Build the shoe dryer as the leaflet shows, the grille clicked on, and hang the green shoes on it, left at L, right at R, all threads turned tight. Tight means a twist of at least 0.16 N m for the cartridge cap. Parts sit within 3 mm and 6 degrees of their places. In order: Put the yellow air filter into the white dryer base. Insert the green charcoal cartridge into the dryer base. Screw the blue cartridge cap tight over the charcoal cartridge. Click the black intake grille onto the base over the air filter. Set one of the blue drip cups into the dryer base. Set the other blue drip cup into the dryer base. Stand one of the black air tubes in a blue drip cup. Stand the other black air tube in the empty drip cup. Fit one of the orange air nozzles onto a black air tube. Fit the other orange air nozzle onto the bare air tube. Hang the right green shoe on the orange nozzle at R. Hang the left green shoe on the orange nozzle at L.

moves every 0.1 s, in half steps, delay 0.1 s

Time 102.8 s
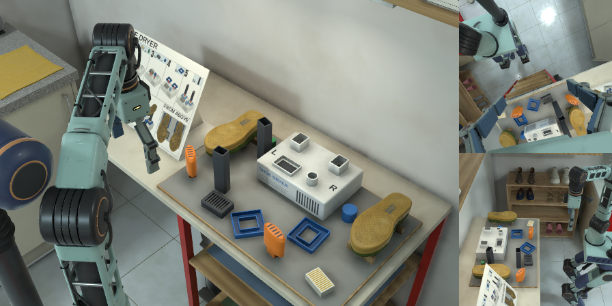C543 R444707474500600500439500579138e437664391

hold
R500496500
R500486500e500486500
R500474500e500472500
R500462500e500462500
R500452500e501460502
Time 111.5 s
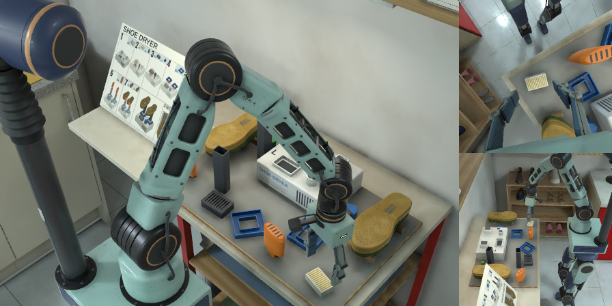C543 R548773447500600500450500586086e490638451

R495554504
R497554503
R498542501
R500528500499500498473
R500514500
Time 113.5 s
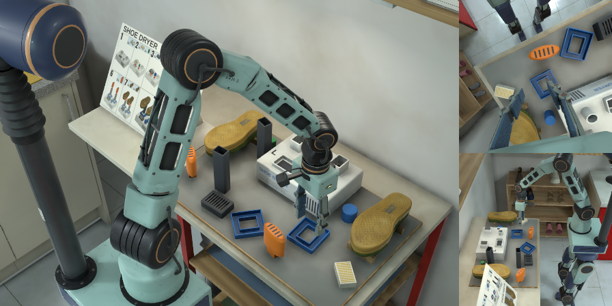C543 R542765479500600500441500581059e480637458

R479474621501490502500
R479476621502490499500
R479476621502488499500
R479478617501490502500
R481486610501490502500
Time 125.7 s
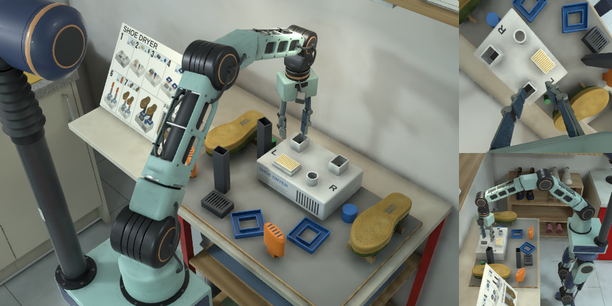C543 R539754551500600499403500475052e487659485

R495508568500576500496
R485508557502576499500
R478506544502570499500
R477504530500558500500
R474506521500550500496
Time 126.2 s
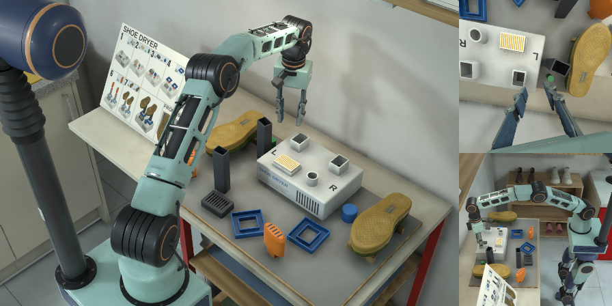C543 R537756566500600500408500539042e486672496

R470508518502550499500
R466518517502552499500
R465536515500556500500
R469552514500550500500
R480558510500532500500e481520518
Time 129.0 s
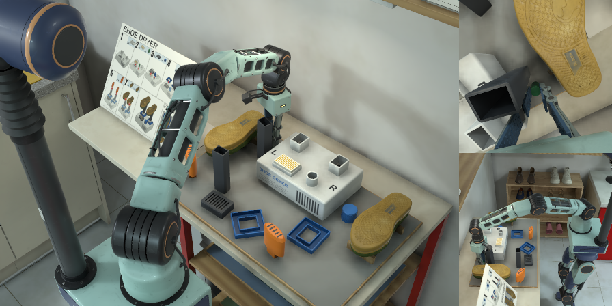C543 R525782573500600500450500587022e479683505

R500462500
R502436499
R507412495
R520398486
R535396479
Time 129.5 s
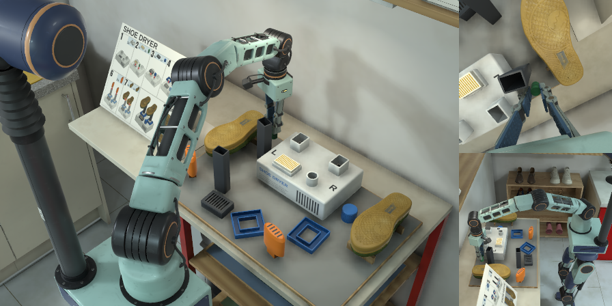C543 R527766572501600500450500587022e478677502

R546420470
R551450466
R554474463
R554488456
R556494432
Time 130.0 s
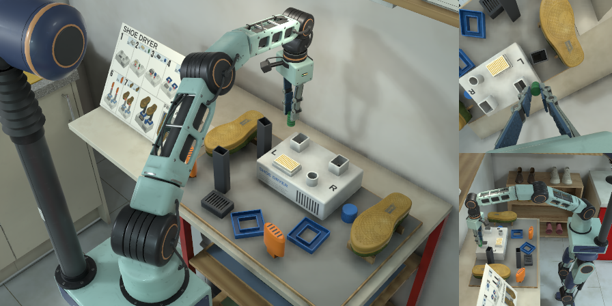C543 R539750564500600500450500587022e484671496

R553494408
R537490388e488434451
R519490380
R505496383497500499500
R501502389
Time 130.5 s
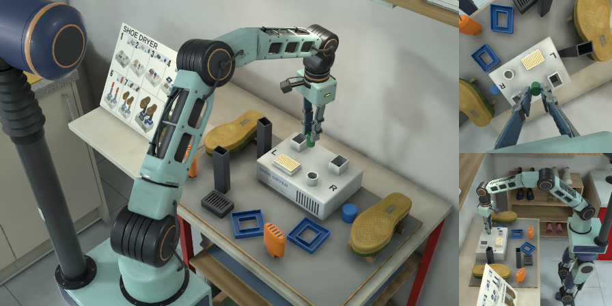C543 R550748536500600501450499587022e484656484

R499512411
R499520434
R499524464
R501522485
R499514498
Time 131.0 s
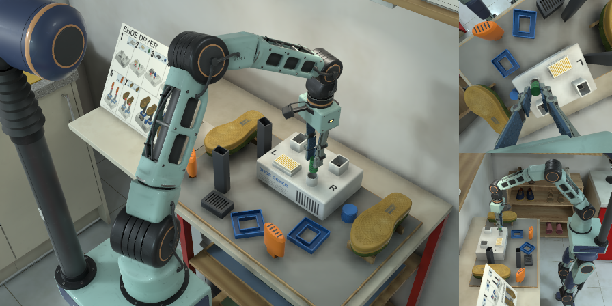C543 R549752518500600500450500587022e482647474

hold
hold
R500500500
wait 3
R500502500
R499506498
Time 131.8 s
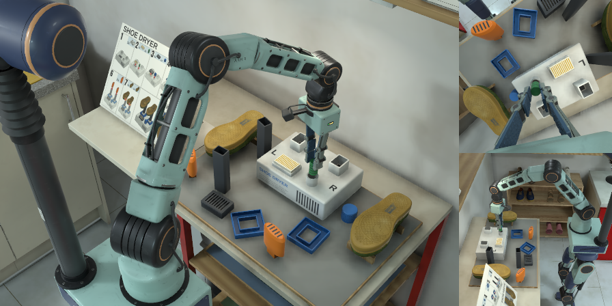C543 R549754517500600499450501587022e482647475

R499508498
R499510498
R500510500
R500510500
R500510500
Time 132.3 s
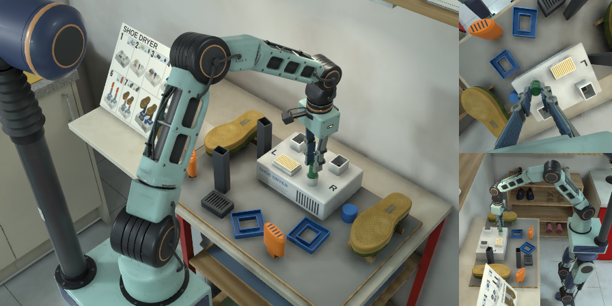C543 R549756517500600499450501587022e482648475

R500510500
R500512500
R500510500
R502510499
R502510499
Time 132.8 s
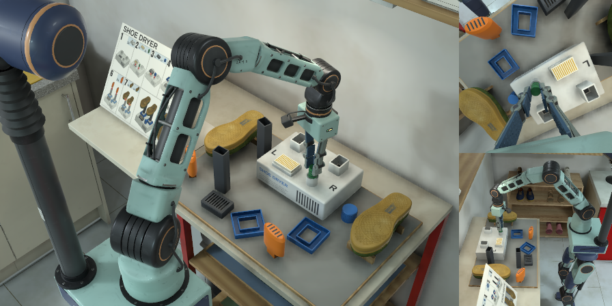C543 R549759517500600499450501587022e483649476

R502510499
R500510500
R500512500
R502512499
R502510499
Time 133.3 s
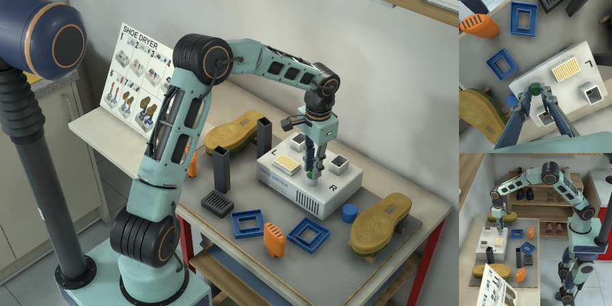C543 R549762517500600499450501587022e484649477

R502510499
R500508500
hold
hold
R500500500
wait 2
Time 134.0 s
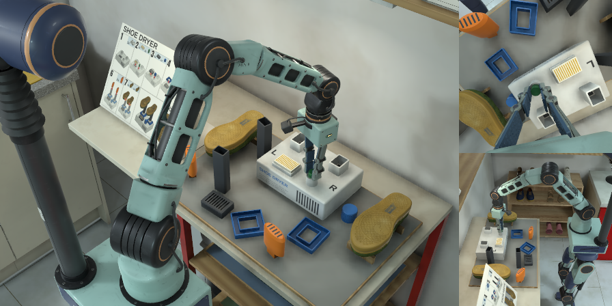C543 R549763517500600499450501587022e484650477

hold
R500500500500500500517
hold
hold
hold
R500496500
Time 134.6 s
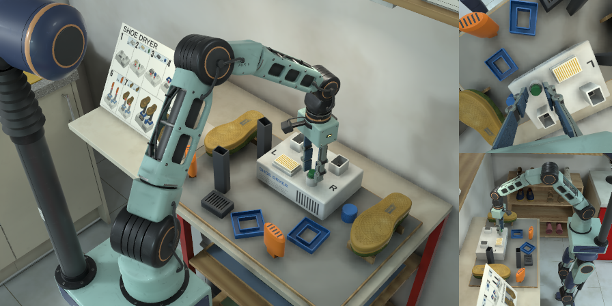C543 R549763517500600499450501587039e484650477

R500482500
R506468498500492500500
R514460491500476500500
R528464483500454500507
R540480475500428500500
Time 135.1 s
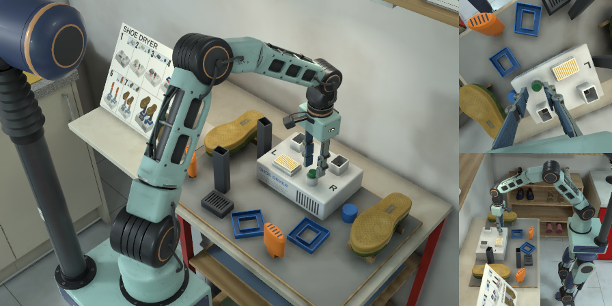C543 R550757516500600499443501582039e484648475

R550496468500408500512
R553506465500404500500
R555514465500400500505
R553520465502402499500
R552530468502408499503
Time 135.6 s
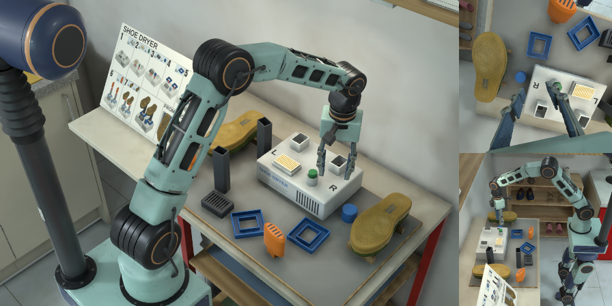C543 R563756508500600499401500515056e495649468

R545542471500420500500
R533552479499438498500e537526497
R519558489499462498500e526524505
R509554495500482500500e520522508
R503540497
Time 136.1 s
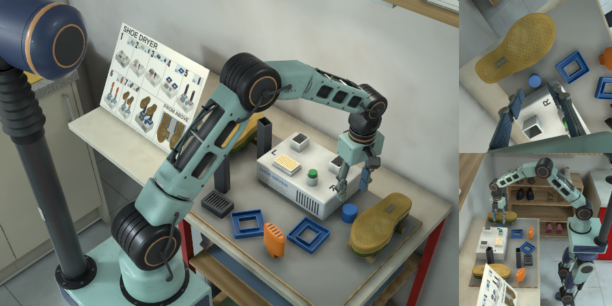C543 R573766502500600500411500454059e507655465

R502524499
R498510501
R500504500
R500500500
hold
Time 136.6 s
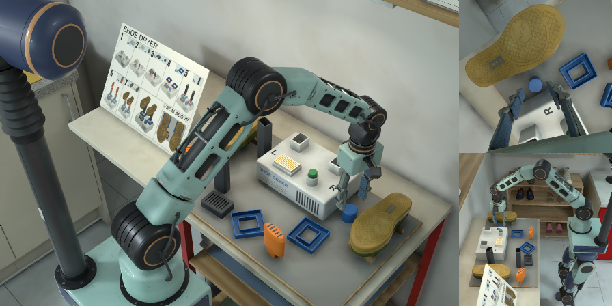C543 R574774501500600500413499450059e509658466

hold
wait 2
R500518500
R501536502
R499546503
R501544502
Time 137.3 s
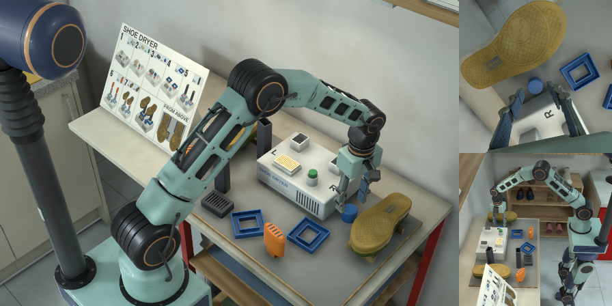C543 R574778501500600500413499450059e510660466

R499534498
R500522500501500497471
hold
R498502501
hold
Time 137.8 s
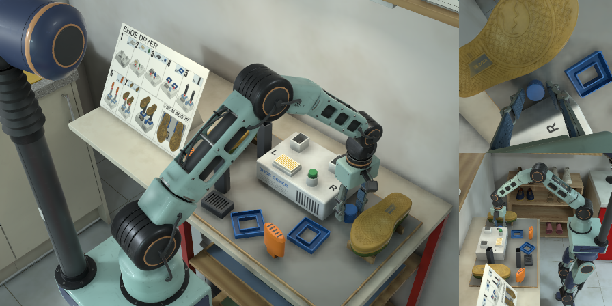C543 R574786501500600500413500450055e512663468

hold
hold
R500498500
R500484500
R500462500500498500500
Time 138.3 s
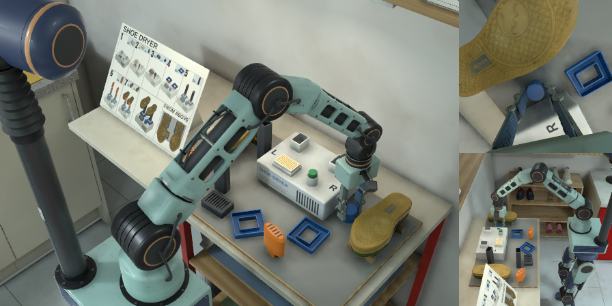C543 R574786501501600500413501450039e512663468

R498436501500496500500
R494416502501488502500
R486398509499470503500
R478390515498448501500
R465410521498424501500
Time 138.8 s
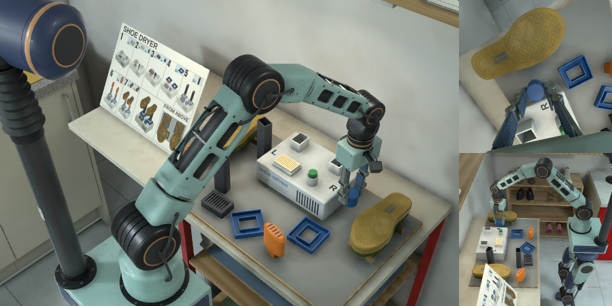C543 R573770502500600500417500444039e507654463

R457436527500408500500
R454462530500398500500e478478487
R454478530500398500500
R454486530500398500500
R455486529500400500500
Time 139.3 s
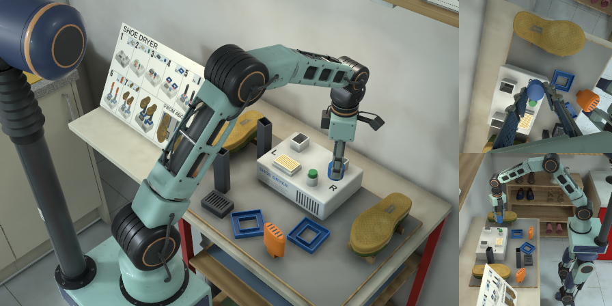C543 R561751509500600500491500400039e499646458

R457492527498406501500
R462498525500418500500
R471508519501434502500e509502490
R477516513501452502500e528510479
R488522507500470500500e532512477
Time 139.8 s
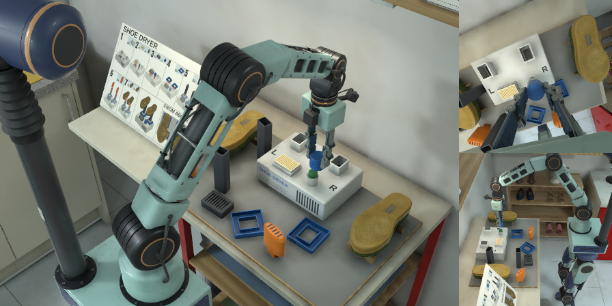C543 R551750516500600500566499425039e499644455

R495520504e522510485
R499512503e514508493
R500506500501500502500e511504494
Re505502496
R500500500500500500500
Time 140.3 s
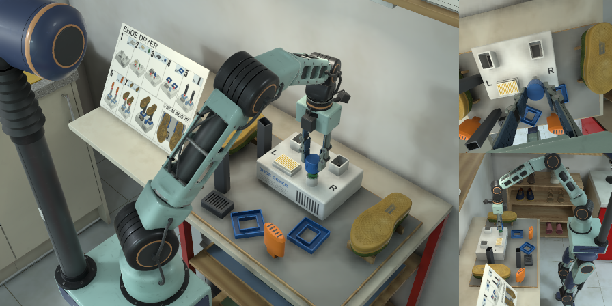C543 R549754517500600500575500434039e504647451

hold
hold
hold
hold
R502504499
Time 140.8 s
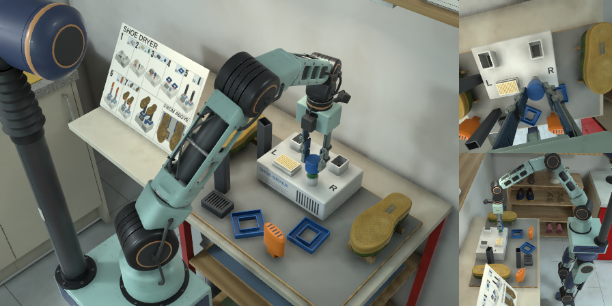C543 R549754517500600500575500434039e504647451

R503508501503500501500e515508490
R502512499503500503500e520510486
R501512497503500503500e519510487
R502508499503500503500e517508487
R502508499503500503500e517508487
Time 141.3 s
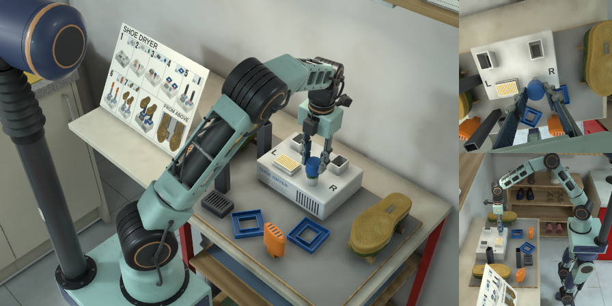C543 R550756517498600502575502434039e508649449

R502510499503500503500e517510489
R501510497503500503500e517510487
R501508497503500503500e517510487
R503510497503500503500e517510489
R502510499e514510493
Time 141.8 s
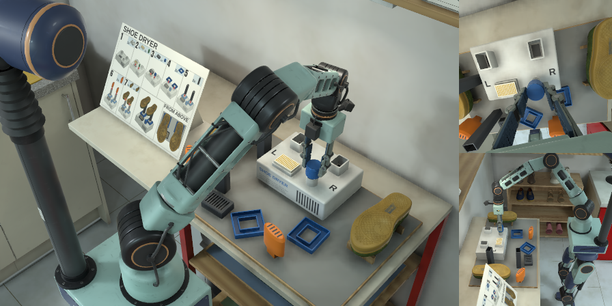C543 R550759517495600504575506435039e512651446

R501510502e512510493
R497506503e511510496
R495504504e507506497
R495502504497500499500e504504500
R497504503496500495500e503504503
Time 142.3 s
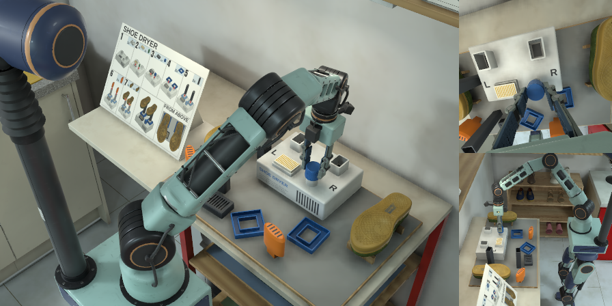C543 R550761517495600504575507435039e515653444

R499504503495500493500e497500510
R498504501495500493500
R500502500496500495500
R500502500
hold
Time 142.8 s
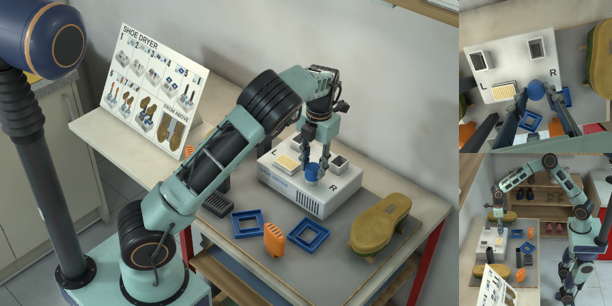C543 R549762517500600500575500434039e514653446

hold
R500506500500508500500
R500510500500518500500
R500508500500540500500
R498506501500562500500
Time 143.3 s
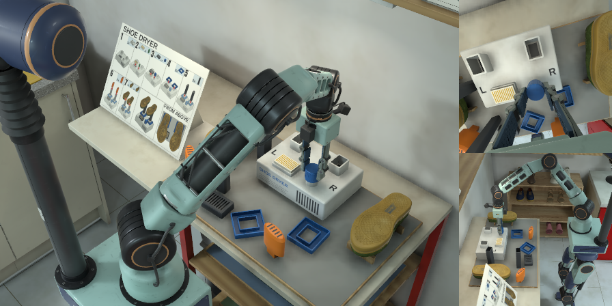C543 R549763517500600500571500430039e514653447

R498506501501588502500
R498506501501608502500
R498506501501618502500
R499506503501618502500
R501506502501618502500
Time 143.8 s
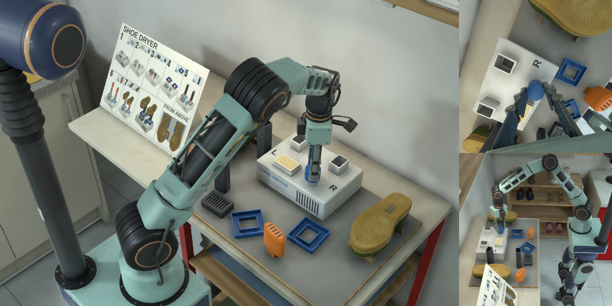C543 R549763517500600500485500401039e509650452

R501506502501618502500
R501506502501618502500
R501506502501618502500
R501506502499616503500
R501508502499618503500
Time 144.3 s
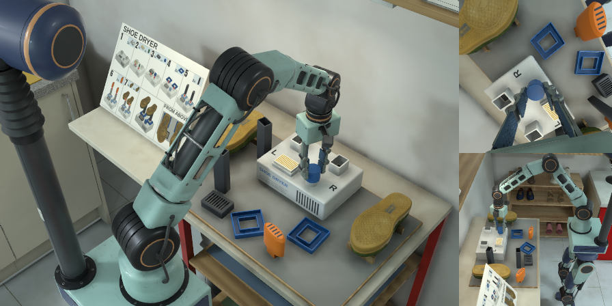C543 R549763517500600501405501468039e502648458

R501508502499618503500
R501508502501618502500
R503508501501616502500
R503508501501618502500
R502508499501618502500
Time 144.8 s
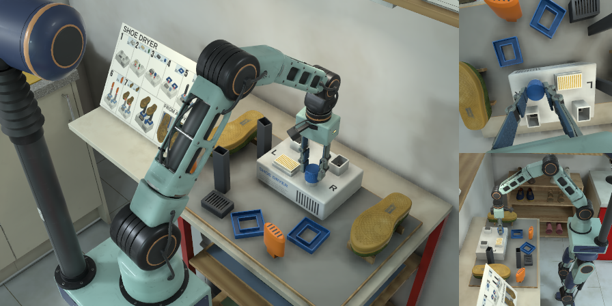C543 R549763517500600500428500569039e496647464

R502508499501618502500
R502508499501618502500
R502508499501618502500
R502508499500620500500
R502508499500620500500
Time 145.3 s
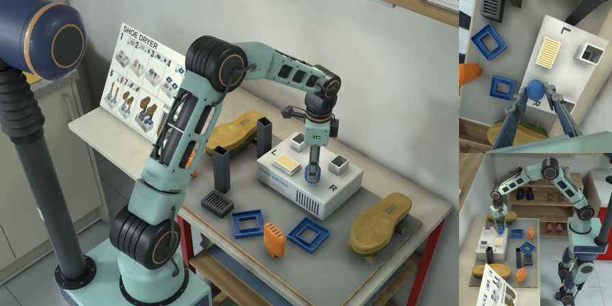C543 R549763517500600500528500596039e491648470

R502508499500618500500
R500508500499620503500
R499508498499618503500
R499508498498618501500
R499508498498618501500
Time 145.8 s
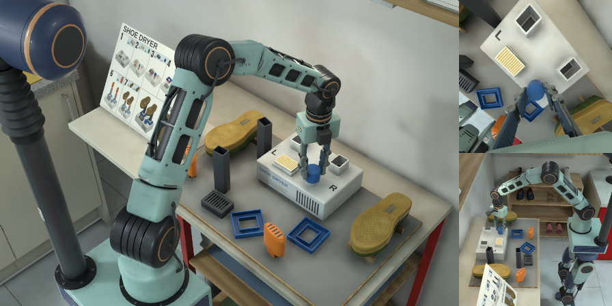C543 R549763517500600501598500519039e485650477

R499508498499618503500
R500508500499618503500
R500508500499612503516
R500508500498568501500
R500508500500528500500
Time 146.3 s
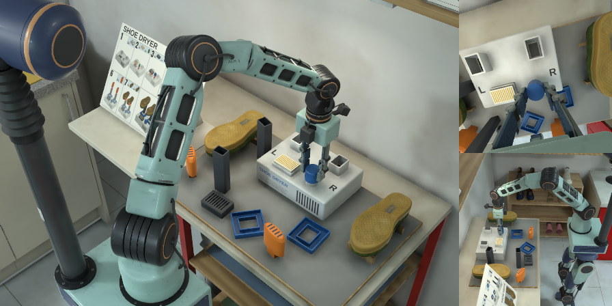C543 R549763517500600500567500426043e479653484

hold
R499498498500496500500
R500500500500472500500
R502500499500444500500
R502500499500418500500
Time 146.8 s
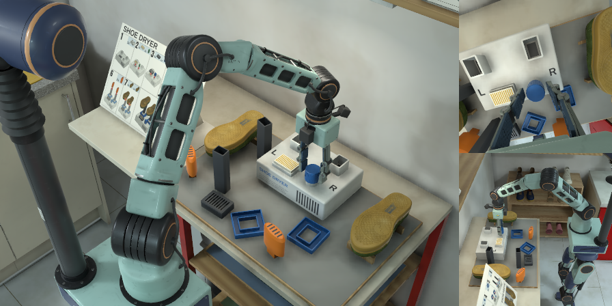C543 R549764518500600500573500432055e478654484

R500498500500398500500
R498500501500392500500
R500500500500390500500
R500500500500388500500
R500500500500388500500
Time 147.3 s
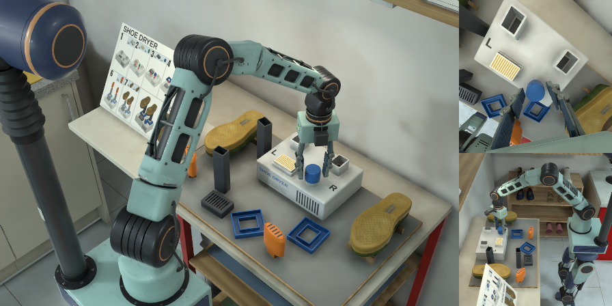C543 R549764517500600500599500510055e484651479

R500498500502392499500
R500498500502390499500
R500500500500390500500
R501500502500388500500
R501500502500390500500
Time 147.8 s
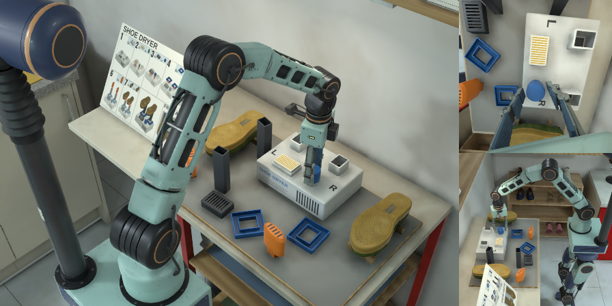C543 R549764517500600500532500595055e489649472

R500500500500390500500
R500500500500390500500
R500500500500390500500
R500500500502390499500
R500500500502390499500
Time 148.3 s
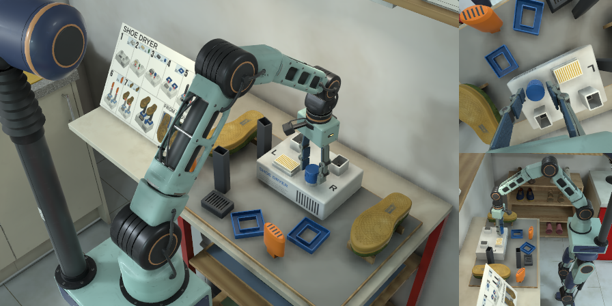C543 R549764518500600500443500582055e495648466

R500500500500388500500
R500500500500390500500
R500500500500390500500
R499500498500388500500
R500500500499392498500
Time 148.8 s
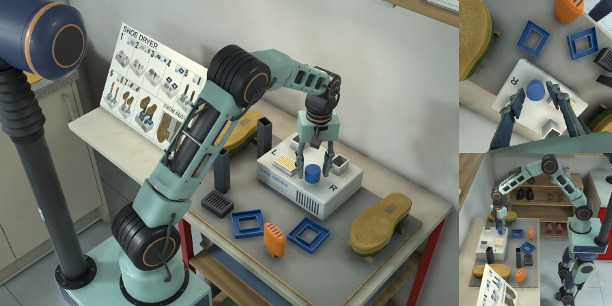C543 R549764517500600500402500483055e501648460

R500500500501390497500
R498500501500388500500
R500500500500390500500
R500500500500392500500
R500500500500388500500
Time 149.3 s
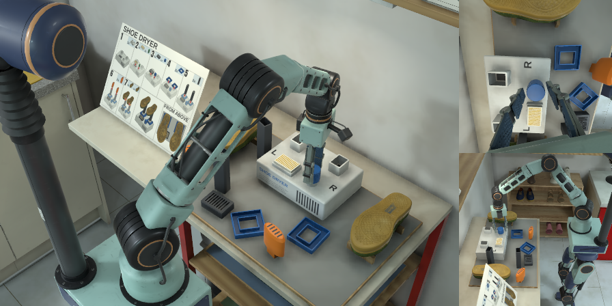C543 R549764518500600500464500407055e507650455

R500500500502388499500
R500500500502390499500
R500500500500390500500
R500500500500398500475
R500502500500434500500
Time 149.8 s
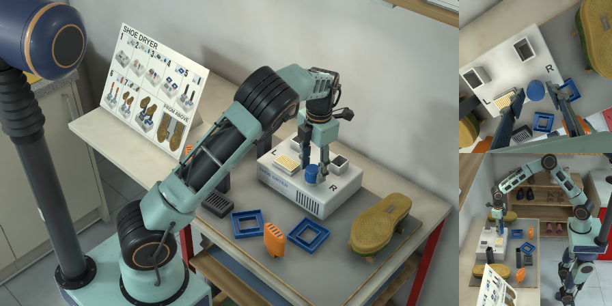C543 R549764518500600500561500421055e513653449

hold
hold
R500500500500500500500
hold
hold
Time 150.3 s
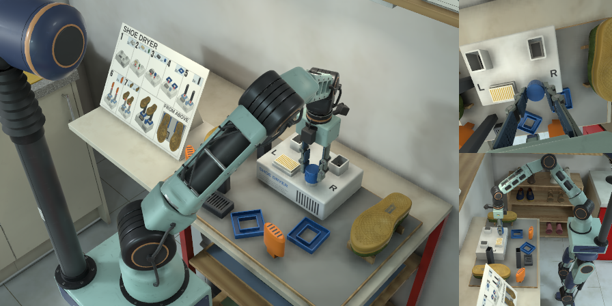C543 R549764517500600500576500435039e515654447

hold
R500500500500528500500
R500500500500560500500
R500500500500584500500
R500500500500602500500
R500502500500610500500
